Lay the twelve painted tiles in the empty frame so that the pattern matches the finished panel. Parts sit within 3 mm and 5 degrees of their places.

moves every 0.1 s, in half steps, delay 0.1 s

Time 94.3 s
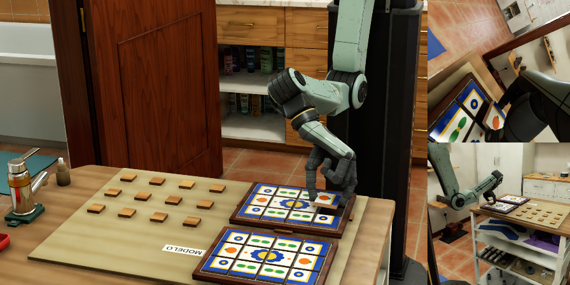C523 R555682603484590460594502465029t520523648i519587650m508554576r486551567e579653701

hold
hold
R502504499t500511498r500501500
R502508499503498501500
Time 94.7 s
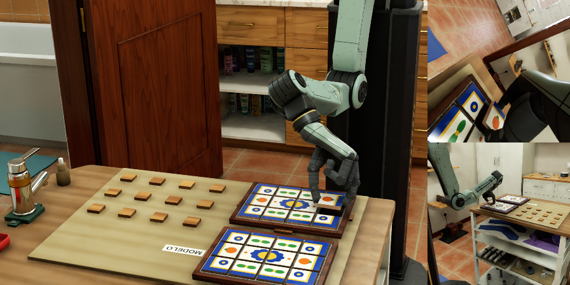C523 R556682603485590459594501467029t520523648i519587650m508554576r486551567e579653701

R500508500
R499506498500500500500t500508499i501492499
R500504500t500503500i500497500
Rt500499500i500501500
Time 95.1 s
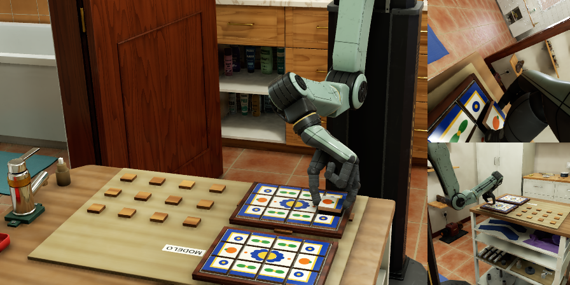C523 R556684603485590460595502468029t519523648i519587650m508554576r486552567e579653701

R500500500
Rt500499500i500501500
Rt500499500
Rt500497500i500503500
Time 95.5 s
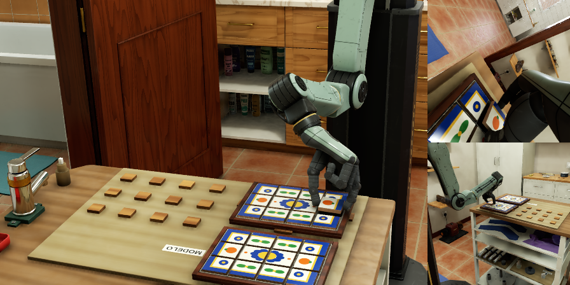C523 R556684603485590460595502468032t519521649i519589650m508554576r486552567e579653701

Rt500494500i500506500m500499504r500498503
Rt500496500m500500507r500497507
R500498500t500499500m500500507r500497508
R500494500m500500507r500499507
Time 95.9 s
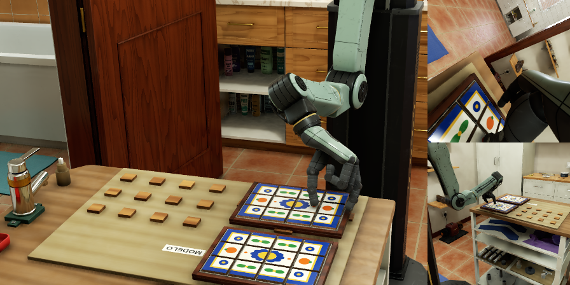C523 R556684603485590460595501468039t519516649i519594650m508553581r487549572e579653701

R500484500m500499506r500500505
R501470502m500499505r500500504
R501454506
R503440512t500499500i500502500
